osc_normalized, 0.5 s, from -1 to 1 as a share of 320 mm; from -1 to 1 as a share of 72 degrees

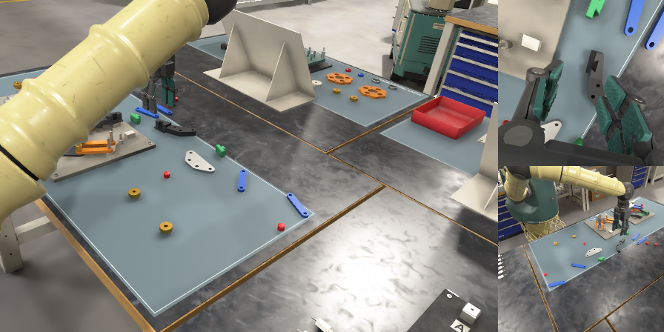R 856 -150 101, 0 0 -100, 92 -40 0, 55. Base. Camera -188 -677 648, 82 19 -54, 28 -95 9

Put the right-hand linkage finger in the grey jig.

[0.070, -0.162, -0.062, 0.002, 0.005, 0.409, 0.02, 0.000, 0.000, 0.000]
